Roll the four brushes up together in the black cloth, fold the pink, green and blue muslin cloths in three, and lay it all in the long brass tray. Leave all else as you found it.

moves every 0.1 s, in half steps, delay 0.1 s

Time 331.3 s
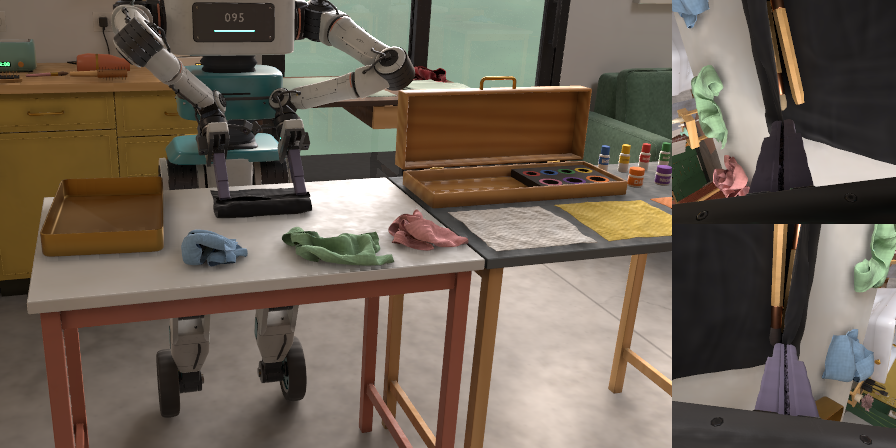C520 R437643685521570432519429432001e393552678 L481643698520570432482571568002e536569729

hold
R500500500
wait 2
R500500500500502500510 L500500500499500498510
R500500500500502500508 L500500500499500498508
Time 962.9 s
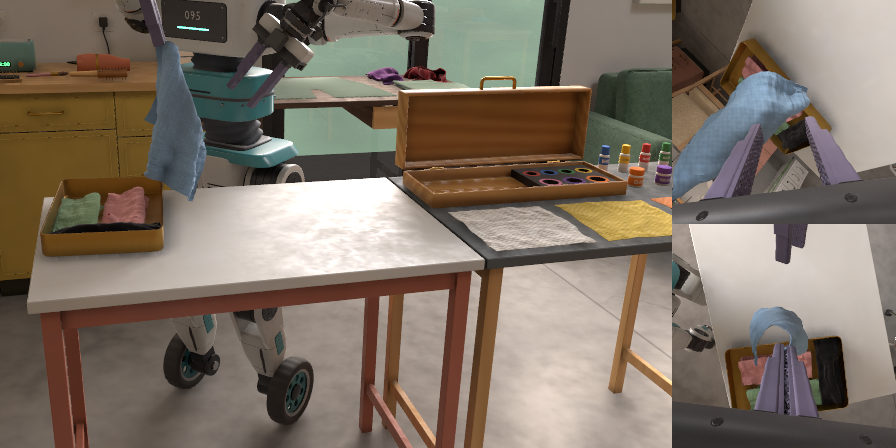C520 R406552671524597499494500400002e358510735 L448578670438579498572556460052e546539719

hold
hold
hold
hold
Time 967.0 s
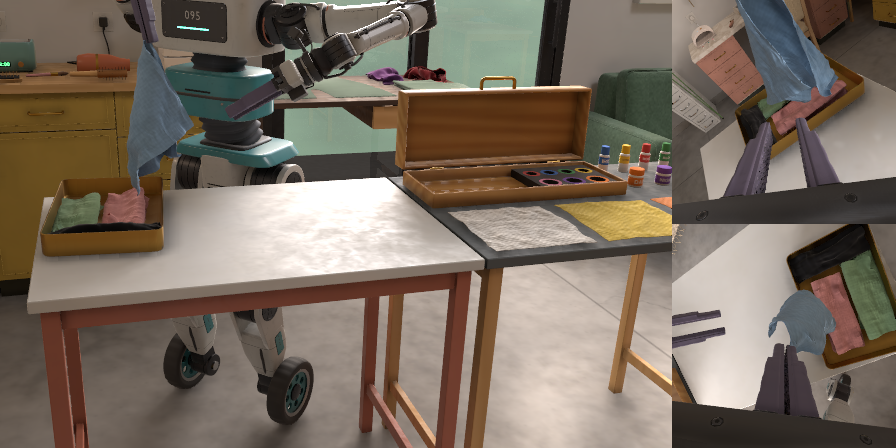C520 R400552678523596483411528537002e343493753 L443587664414551496512527596030e547535723

R495500503505530495500 L489510497520486507500
R495498503505530497500 L489510497520486507500
R497498505505528497500 L489510497521486509497
R499500504503526497500 L489508497521486509500e501514496
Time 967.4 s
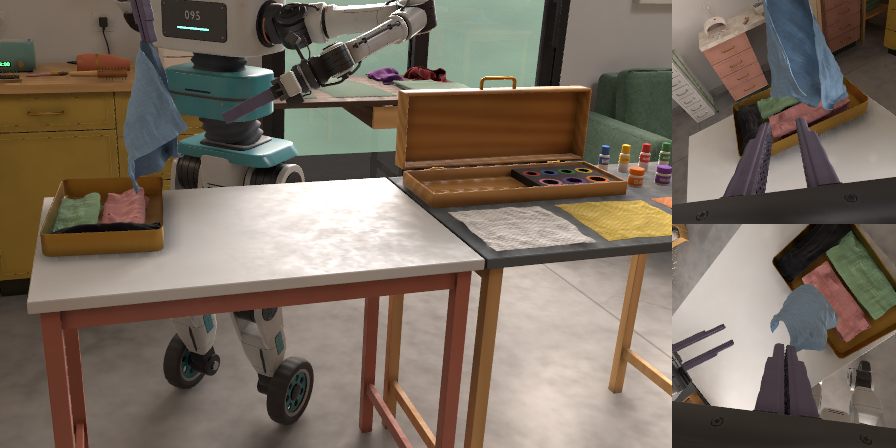C520 R399552679522596481425529559002e343491755 L440589663411546494498509600030e547536722

R497500503503526495500 L491508496519486507500e502514499
R497500503503524495500 L493504498511492503497e502510499
R497500503503522497500
R497500503503522497500
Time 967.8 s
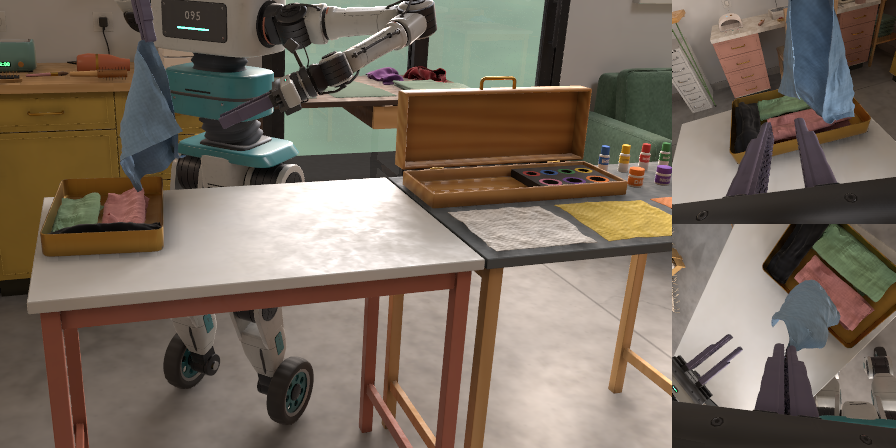C520 R398552680522595479437530571002e343489758 L439590663410544493492500600027e547539721

R499500504503520497500
R499500502503518497500
R499500502503516497500
R499500502501514498500e507492511
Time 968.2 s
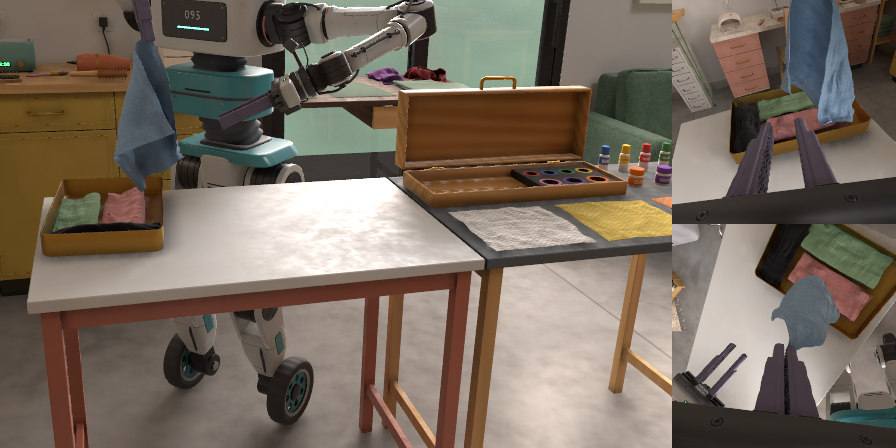C520 R398552681521595478450530582002e344487759 L439590663410544493492500600027e547539721

R499500502501512498500
hold
R500500500500502500500 L500500500
hold
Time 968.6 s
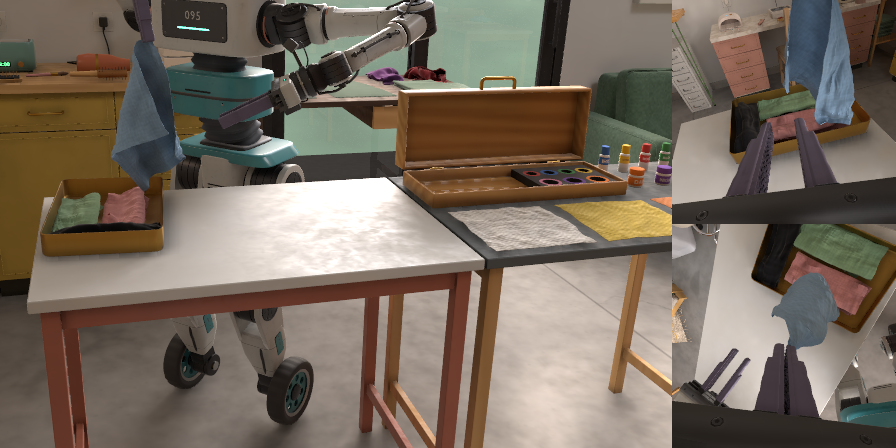C520 R398552681521595478455530584002e345487760 L439590663410544493492500600027e547539721

hold
hold
hold
hold
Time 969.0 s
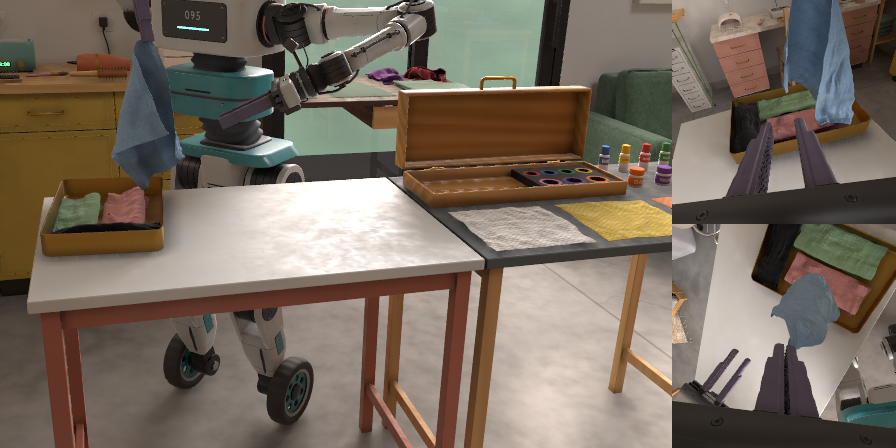C520 R398552681521595477455530584002e345486761 L439590663410544493492500600027e547539721

hold
hold
hold
hold
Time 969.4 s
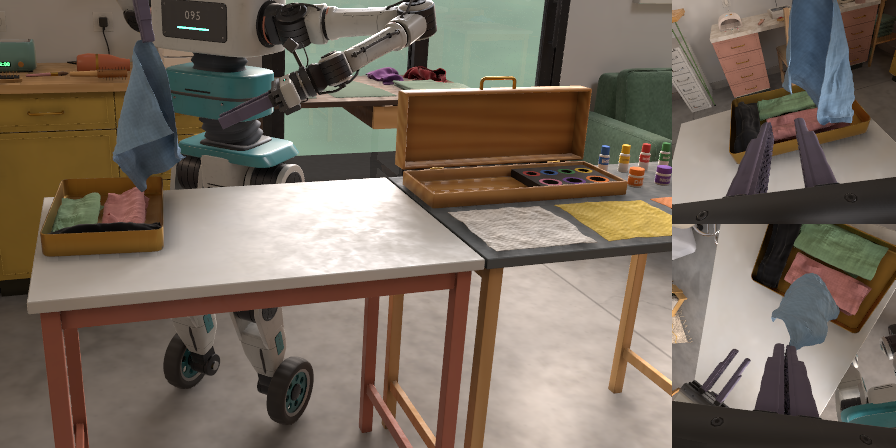C520 R398552681521595477455530584002e345487761 L439590663410544493492500600027e547539721

hold
hold
hold
hold
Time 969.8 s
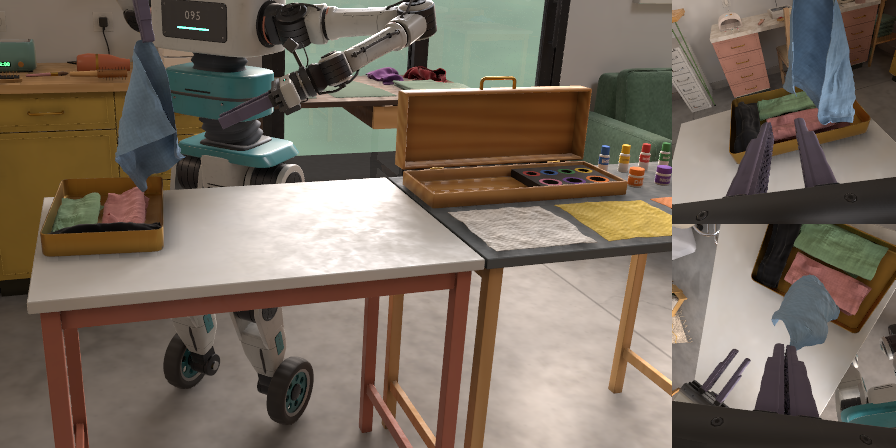C520 R398552681521595477455530584002e345487761 L439590663410544493492500600027e547539721

hold
hold
hold
hold
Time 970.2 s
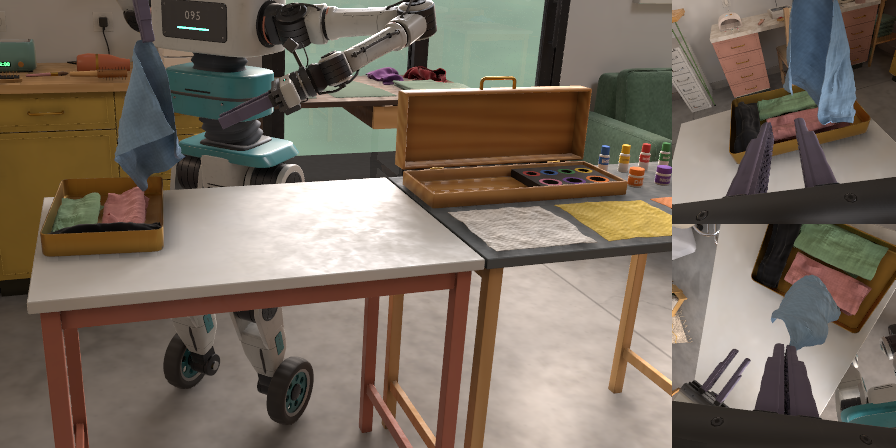C520 R398552681521595477455530584002e345487761 L439590663410544493492500600027e547539721

hold
hold
hold
hold
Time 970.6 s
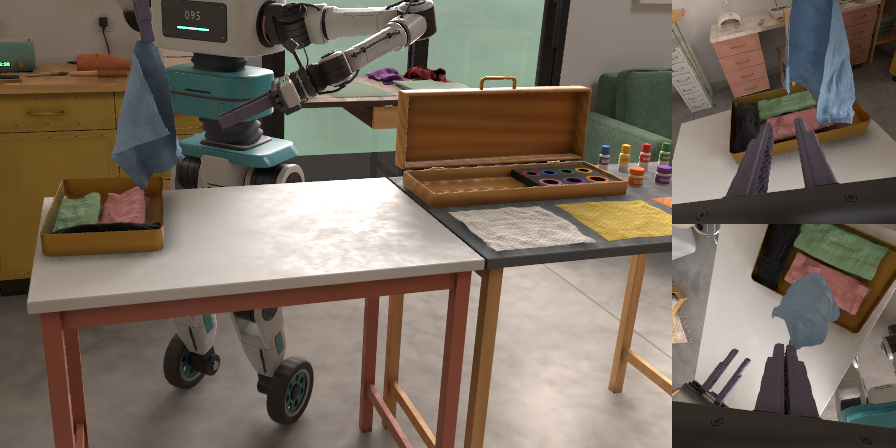C520 R398552681521595477455530584002e345487761 L439590663410544493492500600027e547539721

hold
hold
hold
hold
L482504501499496504503
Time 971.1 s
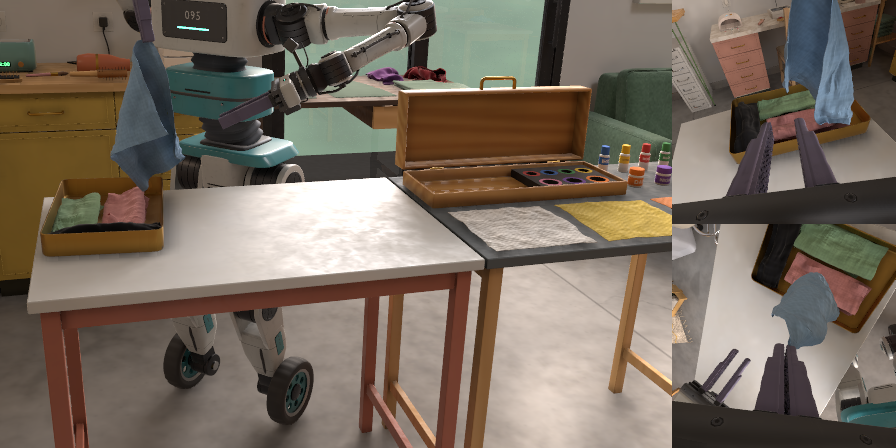C520 R398552681521595477455530584002e345487761 L439590663410544493492500600027e547539721

L463508502499496511500
L451510503499496513500
L448510499499494511504
L453510502498496509500
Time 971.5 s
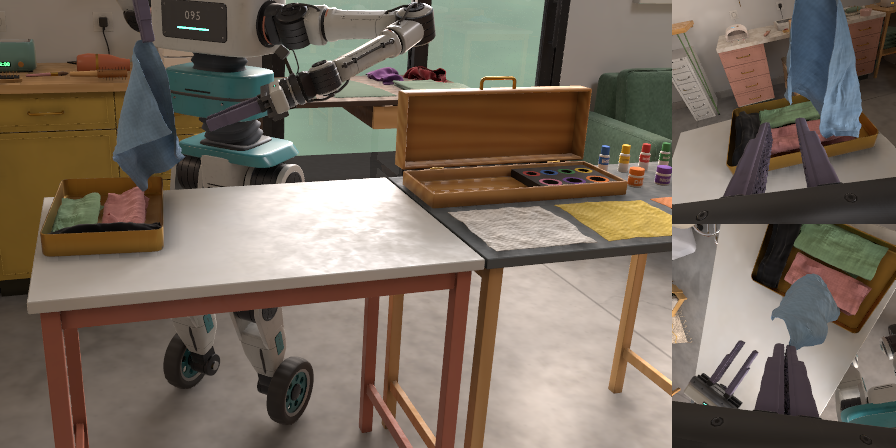C520 R398552681520595477455530584002e345486761 L428593663407536489488500599031e546543716

L459508503498496509500
L465506501500496508500
L473504499500498506500
L482504501499498504500
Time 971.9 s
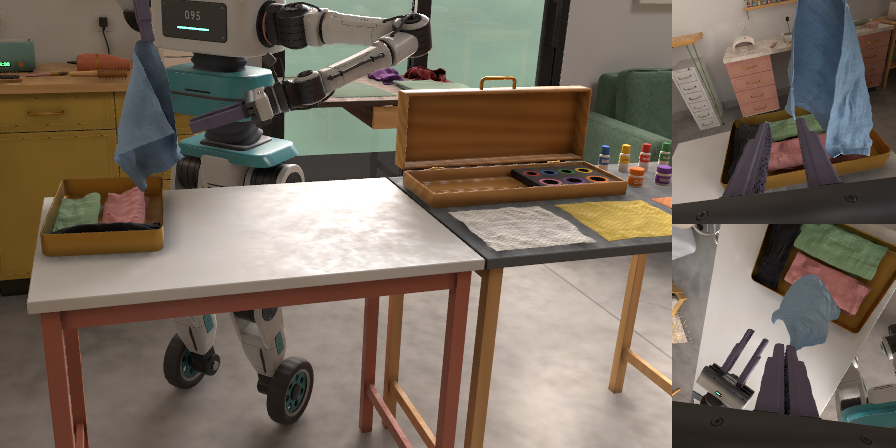C520 R398552681521595477455530584002e345486761 L421594663406531487486500599031e544548712

L485504500499498504500
L488504501
L488502501499498504500e499516496
L488502501e498518501
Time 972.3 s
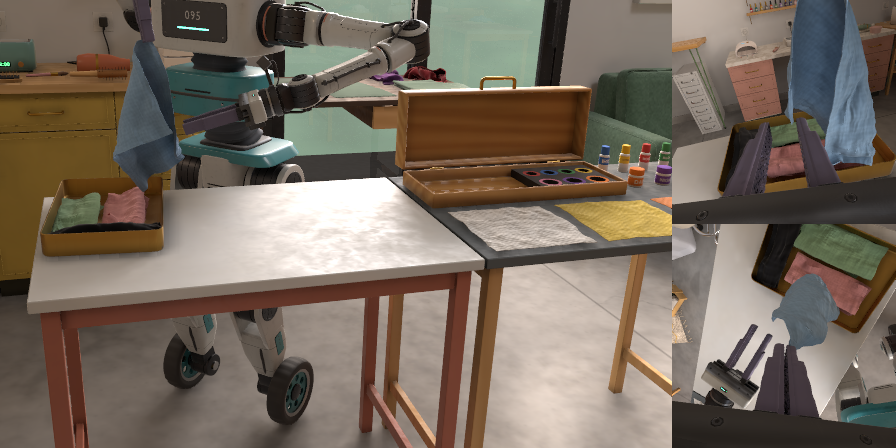C520 R398552681521595477455530584002e345486761 L419595663405529486485500599031e543551711

hold
L498502501
hold
hold
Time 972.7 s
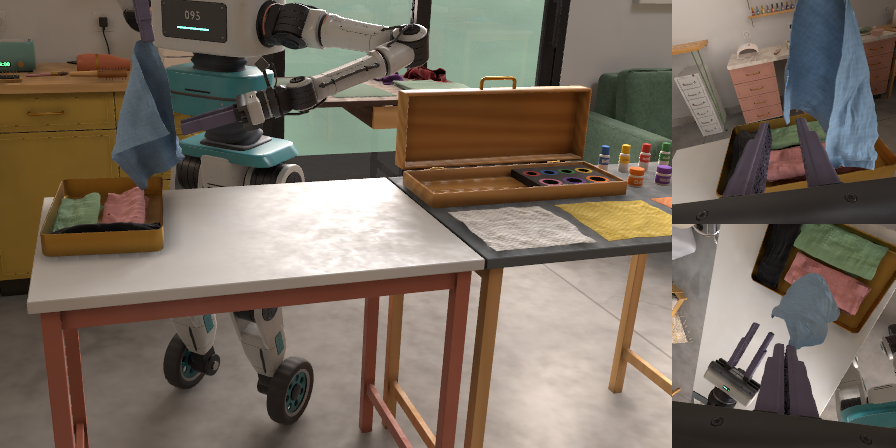C520 R398552681521595477455530584002e345486761 L418595663405528485485500599031e543553710

hold
hold
hold
hold
hold
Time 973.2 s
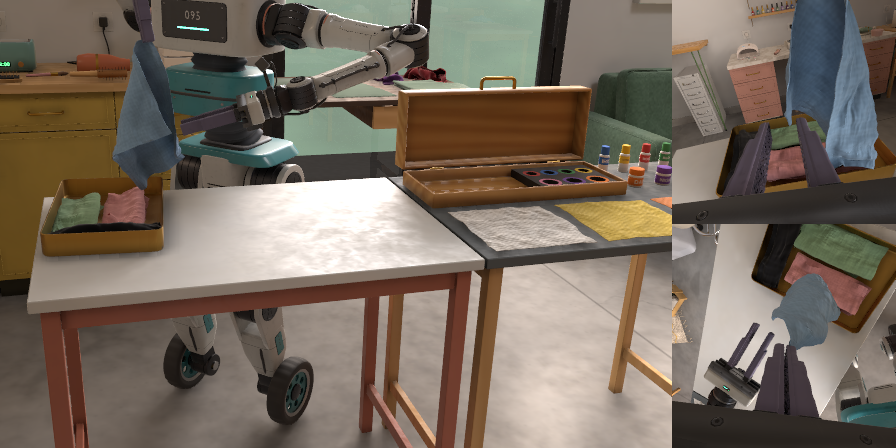C520 R398552681521595477455530584002e345486761 L418595663405528485485500599031e543553710

hold
hold
hold
L496502501502500491500
L497502503504500482500
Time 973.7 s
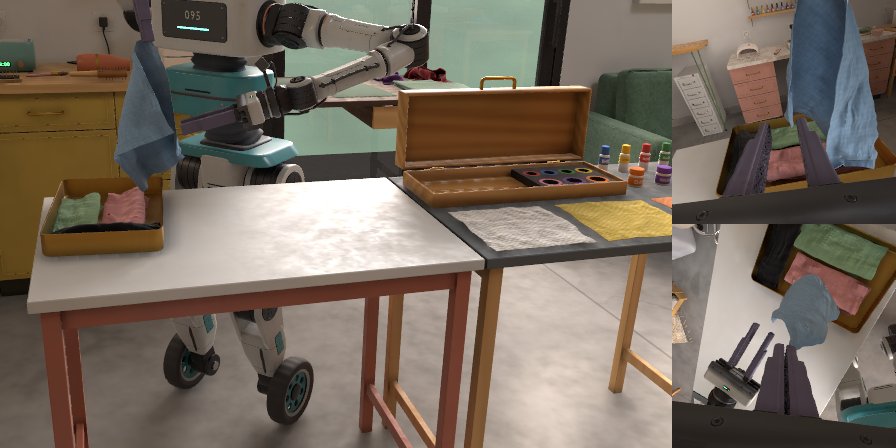C520 R398552681521595477455530584002e345486761 L418595663405529485485500599031e543552710

L495502505505500478500
L497502503504500476500
L496502501504500476500
L496504501503500479500
